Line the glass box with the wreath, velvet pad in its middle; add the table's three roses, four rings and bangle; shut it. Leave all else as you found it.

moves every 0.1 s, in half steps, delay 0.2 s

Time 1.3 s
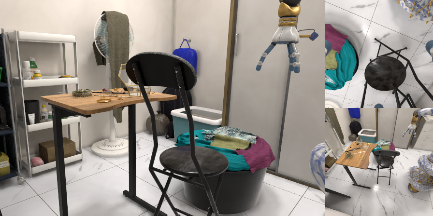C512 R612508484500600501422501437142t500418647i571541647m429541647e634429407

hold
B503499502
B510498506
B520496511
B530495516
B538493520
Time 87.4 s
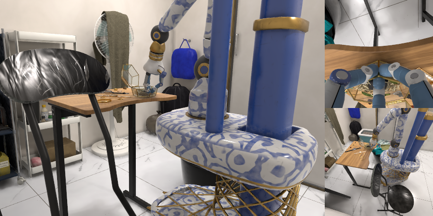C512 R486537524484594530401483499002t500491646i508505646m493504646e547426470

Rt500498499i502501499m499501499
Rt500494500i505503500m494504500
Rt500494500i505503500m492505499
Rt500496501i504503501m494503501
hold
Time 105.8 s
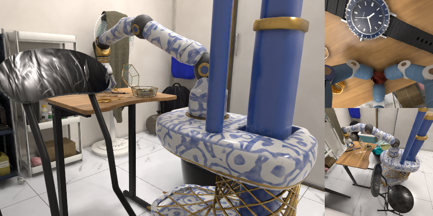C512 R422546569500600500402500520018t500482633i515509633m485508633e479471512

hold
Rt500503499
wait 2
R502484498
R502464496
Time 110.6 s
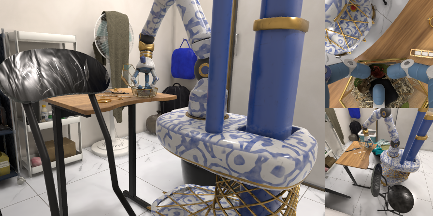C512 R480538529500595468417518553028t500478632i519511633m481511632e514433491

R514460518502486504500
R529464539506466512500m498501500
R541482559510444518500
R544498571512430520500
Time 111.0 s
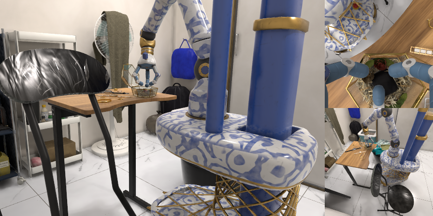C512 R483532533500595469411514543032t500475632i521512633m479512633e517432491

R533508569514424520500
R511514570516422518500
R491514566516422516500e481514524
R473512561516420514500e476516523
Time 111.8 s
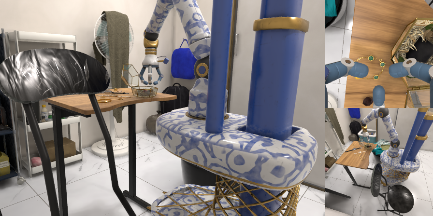C512 R481535560500599489421494439033t500475632i521512633m479512633e513437501

R443510551512432504500
R447508545510446504500
R457506537508462504500
R476504521506480502500
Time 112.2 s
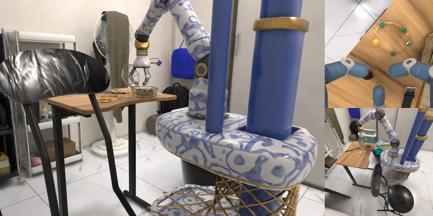C512 R470537571501600497460498409033t500475632i521512633m479512633e507442508

R492502508
hold
hold
R500514500
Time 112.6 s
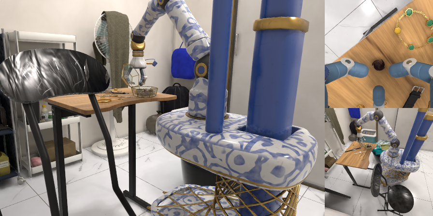C512 R467538574500600500468500405033t500475632i521512633m479512633e506444510

R502528500
R502534500
R500532500
R500528500
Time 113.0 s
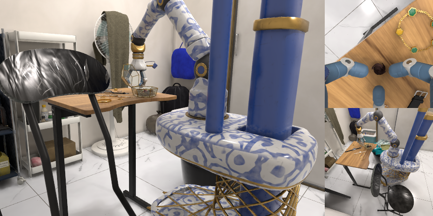C512 R467542574500600500468500405033t500475632i521512633m479512633e505445511

R500520500
R500510498
hold
R500504500t500500501
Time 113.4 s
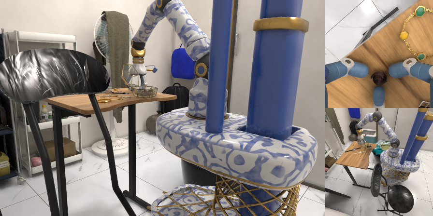C512 R467546574500600500468500405032t500475632i521512632m479512632e504446512

Rt500503501i498499501m502499501
Rt500505501i496498501m504498501
hold
Rt500504500i496498500m504498500
Rt500503500i496498500m504498500
Rt500503500i496498500m504498500
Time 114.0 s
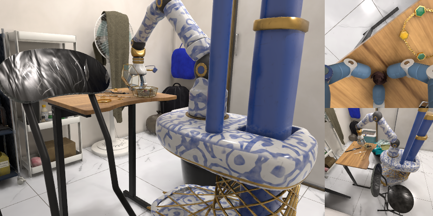C512 R467546574500600500468500405024t500480632i518510632m482510632e504446512

Rt500503500i496498500m504498500
Rt500499500i499500500m501500500
Rt500501499i497498498m503498498
Ri496498497m504498497
Rt500503499
Ri496498498m504498498
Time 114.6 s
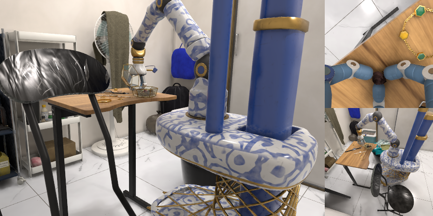C512 R467546574500600500468500405017t500483631i514508631m486508631e504446512

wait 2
R500486498
R500468498
R502446500
R508432498
R530428491
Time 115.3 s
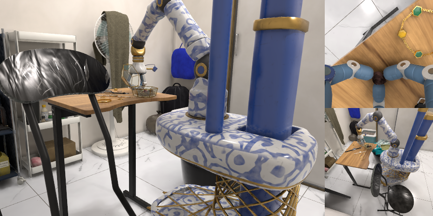C512 R467542574500600500468500405017t500483632i514508632m486508632e506444510

R556436483e537464463
R578462476
R587486468500496496500
R585502454504480488500
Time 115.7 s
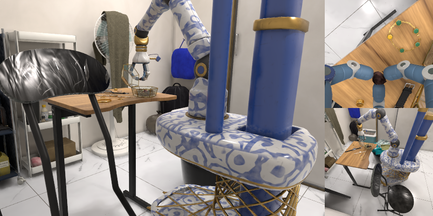C512 R475528572500600501468500405017t500483632i514508632m486508632e514437503

R565508437508464480500
R530510421509454472500
R500508418509454468500
R482506422507458470500
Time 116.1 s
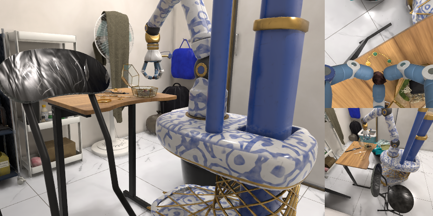C512 R491529561508600505485506401017t500483632i514508632m486508632e522431492

R479504432503464474500
R479504442502472480500
R483504454500482486500
R489502472
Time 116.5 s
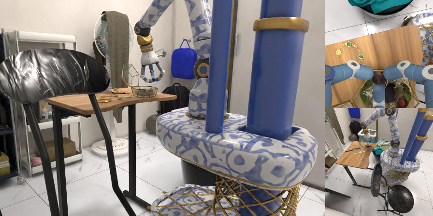C512 R488530546525596515515512402017t500483632i514508632m486508632e522429486

R496502490
hold
hold
R500516498
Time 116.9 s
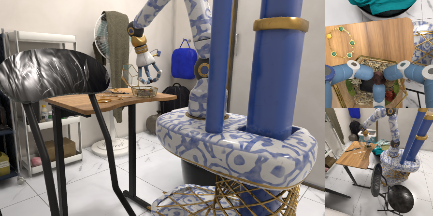C512 R486530541528595517521511403017t500483632i514508632m486508632e522429485

R502534498
R500538498
R500528500t500502499i497498499m503498499
R500516500t500501500i499499500m501499500
